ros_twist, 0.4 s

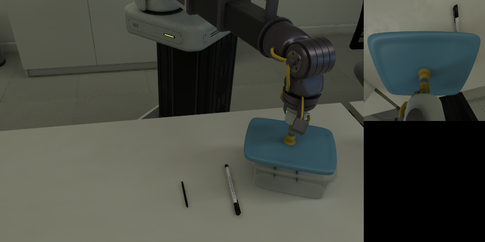R 441 657 111, 0 0 -100, 56 -83 0, 0. Camera 1041 811 590, -65 -47 -60, -59 81 1

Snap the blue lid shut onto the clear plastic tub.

twist: {linear: {x: -0.014, y: 0.015, z: -0.006}, angular: {x: -0.01, y: -0.01, z: -0.01}}
gripper: {position: 0.000}
